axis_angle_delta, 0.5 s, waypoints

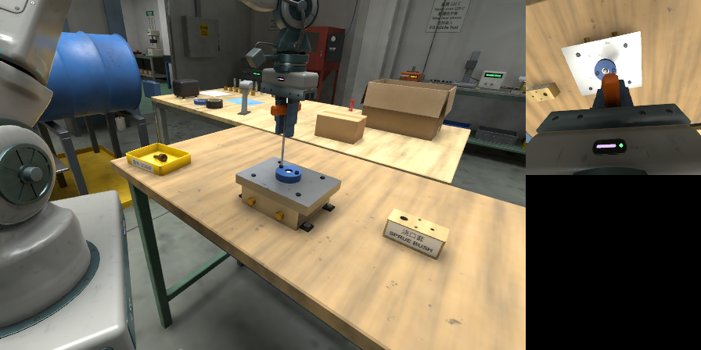R 517 99 180, 0 0 -100, -28 96 0, 17. Base. Camera 215 -352 342, 43 78 -46, 88 -47 4

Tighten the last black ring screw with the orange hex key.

position: 0.0 0.0 0.2; rotation: 0.00 0.00 1.00 61.6; gripper: 0.0
base: 0.0 0.0 0.0
